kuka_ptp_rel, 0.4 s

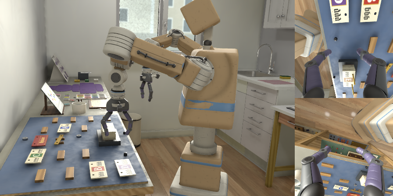R joints 121 34 -117 110 -73 20 28, 377 -262 150, 0 0 -100, -71 70 0, 68, tips 0 -43 146, 0 42 147. L joints 119 37 -119 123 -68 11 24, 338 257 113, 1 -1 -100, 85 52 0, 68, tips 0 43 146, 0 -42 147. Torso joints 489. Base. Camera -97 1279 518, 28 -93 -22, -95 -30 3

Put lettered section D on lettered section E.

R: PTP_REL {A1 -0.02, A2 -0.02, A3 -0.01, A4 -0.07, A5 0.00, A6 0.01, A7 -0.05}
R: GRIP(68.9)
L: PTP_REL {A1 -0.26, A2 17.41, A3 -5.43, A4 11.23, A5 -2.46, A6 -8.88, A7 -6.26}
